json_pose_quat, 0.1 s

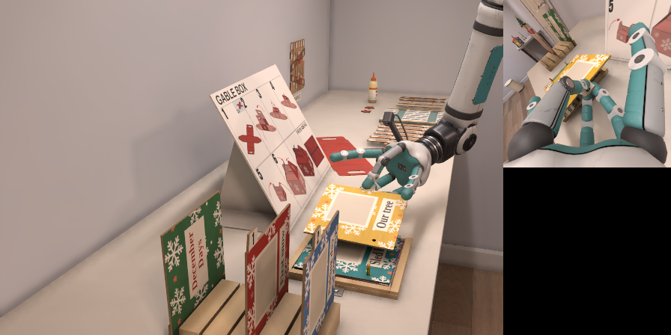R 576 -177 882, 64 72 -26, -7 -28 -96, 0, tips 0 -5 145, 90 -30 145, 6 7 147, -5 7 147, -94 -31 143. Camera 519 776 1244, 28 -90 -32, -96 -29 -2
{"arm": {"position": [0.576, -0.177, 0.882], "rotation": [0.552, -0.760, 0.231, -0.253], "gripper": 0.000, "thumb": [0.000, -0.005, 0.145], "index": [0.090, -0.030, 0.145], "middle": [0.006, 0.007, 0.147], "ring": [-0.005, 0.007, 0.147], "little": [-0.094, -0.031, 0.143]}}

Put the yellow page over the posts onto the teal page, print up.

{"arm": {"position": [0.574, -0.170, 0.876], "rotation": [0.554, -0.756, 0.243, -0.250], "gripper": 0.025, "thumb": [0.000, 0.022, 0.122], "middle": [-0.012, -0.015, 0.126], "ring": [0.012, -0.018, 0.123]}}
